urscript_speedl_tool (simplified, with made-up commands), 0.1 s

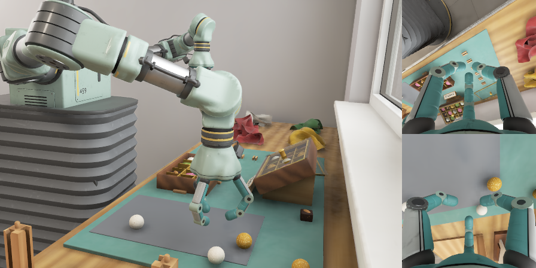R 36 317 660, 0 100 1, 47 0 -88, 45, tips 0 -30 133, 26 15 133, -27 15 133. L 4 154 1381, 1 100 0, 31 0 95, 15, tips 0 15 147, 14 -8 147, -13 -8 147. Base. Camera 384, 1 22 97, 100 -4 0

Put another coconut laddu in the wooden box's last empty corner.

right: speedl(in_tool([-0.046, 0.107, 0.008, 0.00, 0.00, 0.00]), a=5)
right: rq_move(175)
right: set_thumb([0.000, 0.000, 0.000])
right: set_index([0.000, 0.000, 0.000])
right: set_middle([0.000, 0.000, 0.000])
left: speedl(in_tool([0.000, 0.000, 0.000, 0.00, 0.00, 0.00]), a=5)
left: rq_move(228)
left: set_thumb([0.000, 0.000, 0.000])
left: set_index([0.000, 0.000, 0.000])
left: set_middle([0.000, 0.000, 0.000])
set_base([0.000, 0.000, 0.00])
